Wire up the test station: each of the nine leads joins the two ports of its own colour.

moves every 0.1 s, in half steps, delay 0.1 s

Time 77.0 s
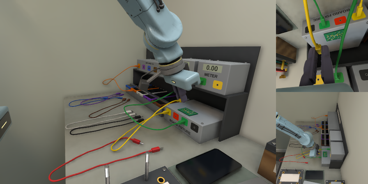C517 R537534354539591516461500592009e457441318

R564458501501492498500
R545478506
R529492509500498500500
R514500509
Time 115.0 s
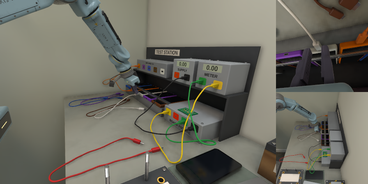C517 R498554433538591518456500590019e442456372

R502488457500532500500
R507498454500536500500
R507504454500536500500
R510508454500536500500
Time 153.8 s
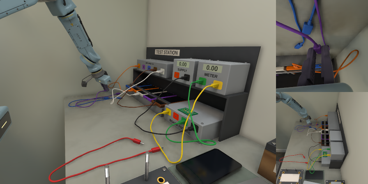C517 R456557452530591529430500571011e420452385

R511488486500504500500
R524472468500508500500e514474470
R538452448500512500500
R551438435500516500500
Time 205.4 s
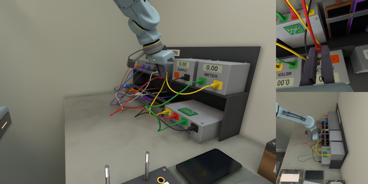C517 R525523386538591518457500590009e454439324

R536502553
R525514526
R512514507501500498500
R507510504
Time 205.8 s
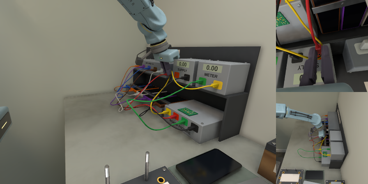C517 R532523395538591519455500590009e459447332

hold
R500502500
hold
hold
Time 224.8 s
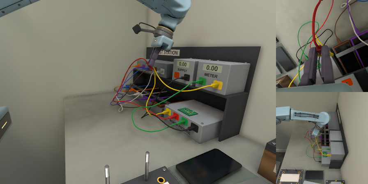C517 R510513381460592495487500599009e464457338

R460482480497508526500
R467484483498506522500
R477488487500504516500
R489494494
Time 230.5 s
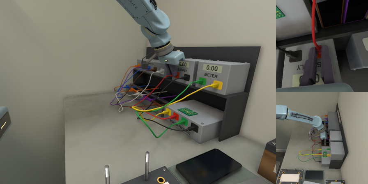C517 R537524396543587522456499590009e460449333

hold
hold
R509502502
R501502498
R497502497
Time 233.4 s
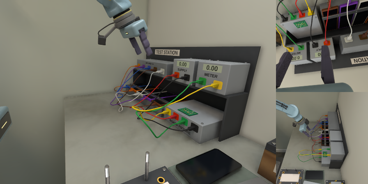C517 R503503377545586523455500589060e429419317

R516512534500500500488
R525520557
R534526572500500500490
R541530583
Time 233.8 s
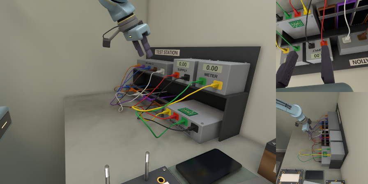C517 R505505382545587523455500589048e433422322

R541530586500500500490
R538528583e548554558
R538528583500500500492e545558558
R536526573e536556553
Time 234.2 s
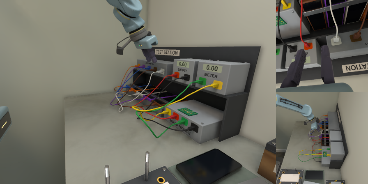C517 R515512402544587523455500589032e445433335

R529522563e526550547
R519514539e516532531
R511508525e510520519
R505502512e505510509
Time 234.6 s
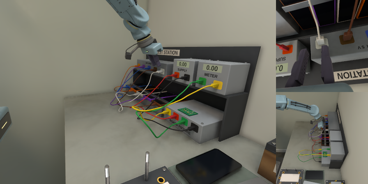C517 R521516414544587522455500589026e451443344

R502502507501500498497e502504504
R502500501501500498497
R500500500500500500497
hold
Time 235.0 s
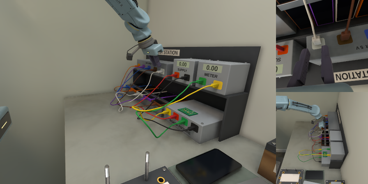C517 R522517417545587523455500589023e452445346

hold
hold
hold
R506510502500502497500
R509518505502504494500
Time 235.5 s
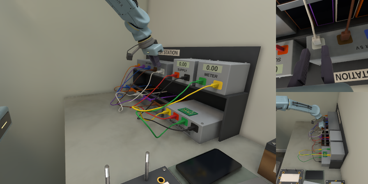C517 R522517417544587523455500589023e452445346

R511522506504504493500
R512522505502504494500
R511520506502504494500
R509518505
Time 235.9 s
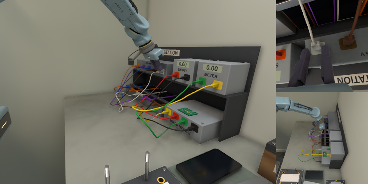C517 R524522418549584523458500591023e452446349

R506510502503502497500
R504504501501502498496
R501502498
R501500496
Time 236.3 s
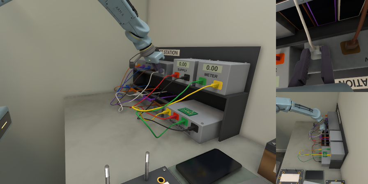C517 R526524419551583523459500591022e452448350

hold
R501500498
R501500498500500500481
hold
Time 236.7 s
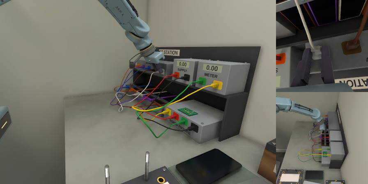C517 R526524418551583523459500591017e452448350

hold
hold
hold
hold
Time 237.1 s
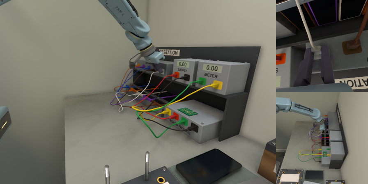C517 R526524418551583523459500591015e452448350

hold
hold
R500498500497496503500
R500498500495492509500
R503498500495492512500
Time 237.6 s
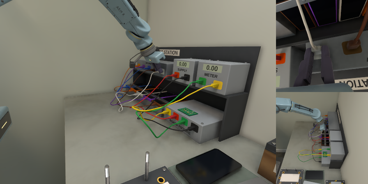C517 R526524418550584523458500591015e452448350

R507498504
R511500506
R515500507
R518500510
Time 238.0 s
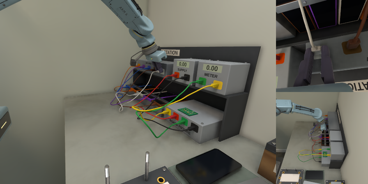C517 R526524418544587522456500590015e455450348

hold
hold
R509500505
R500500500
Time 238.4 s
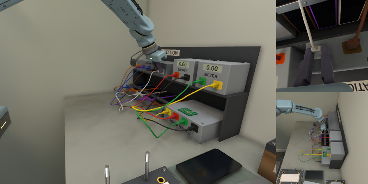C517 R526524418543588521457500590015e455451349

R497500497
hold
hold
R502500501
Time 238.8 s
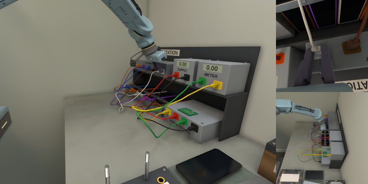C517 R526524418545586523455500589015e455449348

R507500504
R511500506
R512500507
R507500504
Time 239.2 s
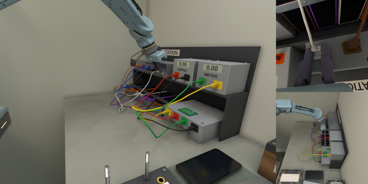C517 R526524418544587522456500590015e455450348

R503500503
R502500501
hold
hold
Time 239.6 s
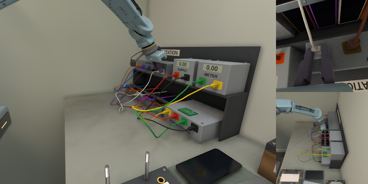C517 R526524418545587522456500590015e455450348

R502500501500500500510
R502500501500500500508
hold
hold
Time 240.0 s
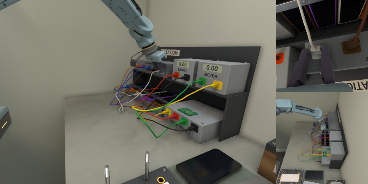C517 R526524418545587522456500590024e455450348

R500500500
R497498503
R492488501
R483472496
R466458482500500500509
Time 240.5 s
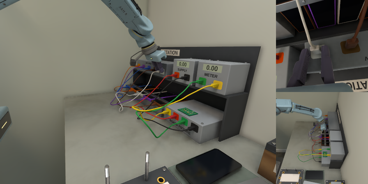C517 R525523418545587522456500590024e454449348

R441452464
R424450451500500500519e447424451
R416454444
R415460443500498500516
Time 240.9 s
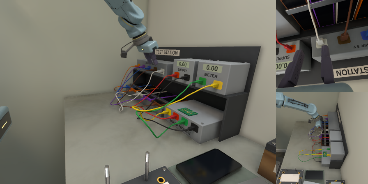C517 R514513412545586522456500590039e445436341

R418464445
R429468452499500502509
R447478464
R470488480
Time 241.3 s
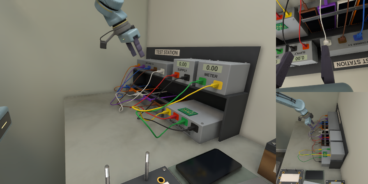C517 R498506401545586523455500589057e430422332

R486494491
hold
hold
hold
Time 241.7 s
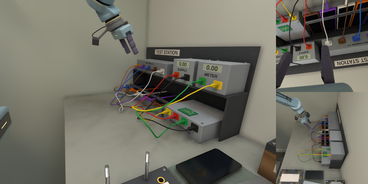C517 R492503397545587522455500589059e426419329

hold
hold
hold
hold
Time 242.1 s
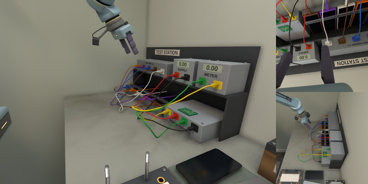C517 R492503397545587522455500589059e426419329

hold
hold
hold
hold
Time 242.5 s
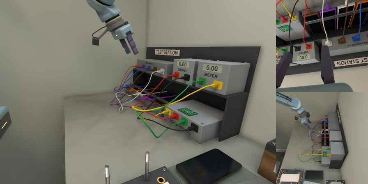C517 R492503397545587522455500589059e426419329

done
